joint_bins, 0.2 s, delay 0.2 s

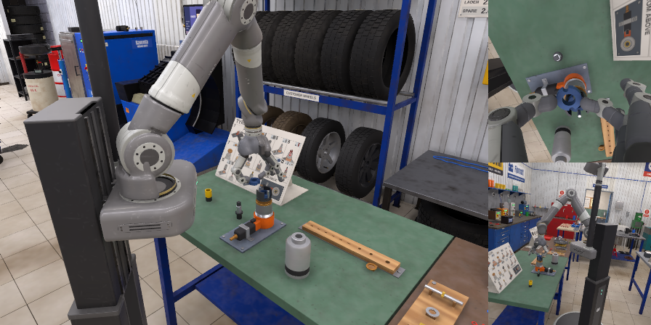R joints -18 33 36 121 -45 42 45, 357 339 184, 1 -1 -100, 93 38 0, 35, tips 0 -32 158, 30 95 176, 0 27 160, -30 95 176. Torso joints 919. Base. Camera 229 -784 752, 8 91 -40, 100 -9 -2

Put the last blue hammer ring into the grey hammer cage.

131 129 126 128 127 126 125 35 128 128 128 128 128 128 128 128 128 128 128 128 128 128 128 128
